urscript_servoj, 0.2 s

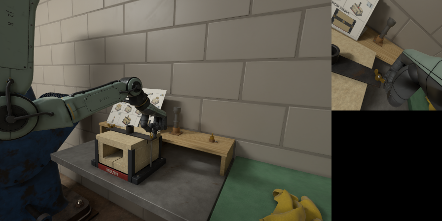R joints -5 -13 120 -2 -66 3, 504 46 977, 8 0 -100, 100 3 8, 0, tips 28 53 96, 22 63 151, 8 52 90, -13 48 80. Torso joints 824. Base. Camera 27 -512 1222, 69 70 -17, 72 -69 4
servoj([-0.0833, -0.2301, 2.1009, -0.0421, -1.1440, 0.0557])
rq_move(255)
set_thumb([0.028, 0.053, 0.096])
set_index([0.022, 0.063, 0.151])
set_middle([0.008, 0.052, 0.090])
set_ring([-0.013, 0.048, 0.080])
set_torso([0.824])
set_base([0.000, 0.000, 0.0000])

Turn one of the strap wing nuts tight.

servoj([-0.2173, -0.2610, 2.1255, -0.2741, -1.1975, 0.3990])
set_index([0.029, 0.029, 0.135])
